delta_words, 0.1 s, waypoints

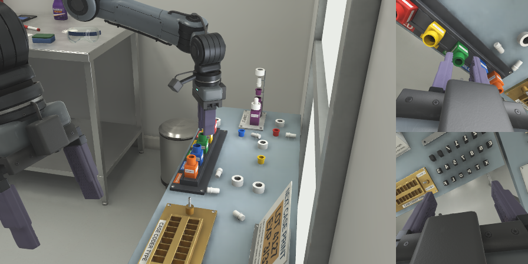R -161 314 398, 30 94 -17, -49 0 -87, 94. L 25 490 974, 0 100 0, 30 0 -95, 31. Base. Camera 586, 0 46 89, 100 -1 0

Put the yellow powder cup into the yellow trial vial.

R right 1 L right 58 up 8 near 9 cw 10 open 3 B500500500
